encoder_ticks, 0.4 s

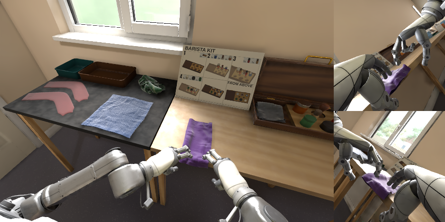R joints 14 44 -67 136 -32 -54 66, 445 -49 14, 48 30 -83, 70 43 56, 71, tips 12 8 134, 26 95 135, 7 95 135, -11 44 71. L joints 1 42 -29 135 -164 31 -159, 446 60 5, 52 -41 -75, -59 47 -66, 61, tips 13 -14 134, 26 -91 136, 7 -90 135, -11 -43 71. Torso joints 642. Base. Head 17 41. Camera 133 25 549, 72 22 -66, 29 -96 0
2212,2550,1284,3601,1689,1428,2798,71,12,8,134,26,95,135,7,95,135,-11,44,71,2054,2525,1721,3579,186,2401,239,61,13,-14,134,26,-91,136,7,-90,135,-11,-43,71,642,0,0,2048,2243,2518

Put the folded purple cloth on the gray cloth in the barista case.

2212,2550,1284,3600,1689,1428,2798,71,12,7,134,26,95,135,7,95,135,-11,43,71,1977,2470,1753,3540,169,2273,174,54,12,-17,134,25,-89,136,7,-88,135,-11,-44,72,642,0,0,2048,2243,2518
